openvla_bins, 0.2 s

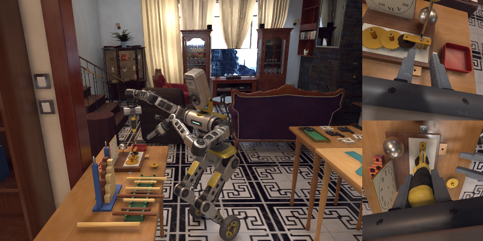R -313 28 1747, 2 96 29, 97 -10 24, 29. L -213 109 1771, -81 56 19, 2 -30 95, 25. Base. Camera 1553, -2 -96 -29

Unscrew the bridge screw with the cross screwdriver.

128 130 130 129 128 129 44 128 128 128 128 128 128 59 128 128 128
